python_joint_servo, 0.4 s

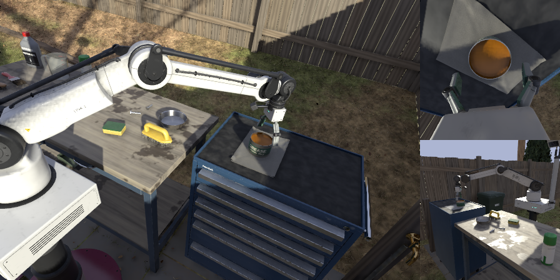R joints 40 67 104 0 90 7, 728 -586 1048, 0 0 -100, 73 69 0, 126. Torso joints 441. Base. Camera -196 -704 1669, 73 30 -61, 46 -88 11
arm.servo_j([0.700, 1.162, 1.807, 0.003, 1.573, 0.115])
arm.gripper.move(0.126)
torso.move(0.441)
base.move(0.000, 0.000, 0.000)

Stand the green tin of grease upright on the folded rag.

arm.servo_j([0.733, 1.013, 1.836, 0.003, 1.572, 0.082])
